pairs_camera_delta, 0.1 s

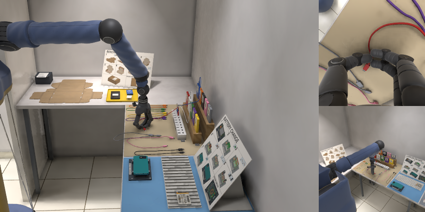R -106 138 2120, -3 91 42, 68 -29 67, 0, tips 0 -10 158, 15 6 160, -15 7 158. Base. Camera 1012, 3 -91 -42

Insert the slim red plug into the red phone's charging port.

position x=+0 y=+0 z=+0 rotation rx=-0.1 ry=-0.1 rz=+0.1 thumb thumb_x=+0 thumb_y=+4 thumb_z=-3 index index_x=+0 index_y=-3 index_z=-2 middle middle_x=+0 middle_y=+0 middle_z=+0
